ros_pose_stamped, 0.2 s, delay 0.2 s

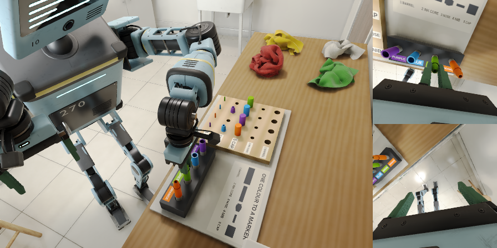R 461 -196 290, 0 0 -100, 0 -100 0, 110. L 566 89 128, 0 1 -100, 41 -91 0, 16. Base. Camera 910 -143 702, -58 42 -70, 66 75 -9
right_pose: {position: {x: 0.4606, y: -0.1964, z: 0.2903}, orientation: {x: -1.000, y: 0.000, z: -0.001, w: 0.000}}
right_gripper: {position: 0.1100}
left_pose: {position: {x: 0.5662, y: 0.0890, z: 0.1278}, orientation: {x: -0.978, y: -0.207, z: -0.003, w: 0.003}}
left_gripper: {position: 0.0160}
base: {forward: 0.0000, left: 0.0000, turn_left: 0.000}

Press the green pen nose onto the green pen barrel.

right_pose: {position: {x: 0.4606, y: -0.1962, z: 0.2901}, orientation: {x: -1.000, y: 0.000, z: 0.000, w: 0.000}}
left_pose: {position: {x: 0.5659, y: 0.0891, z: 0.1083}, orientation: {x: -0.978, y: -0.207, z: -0.002, w: 0.003}}
left_gripper: {position: 0.0000}
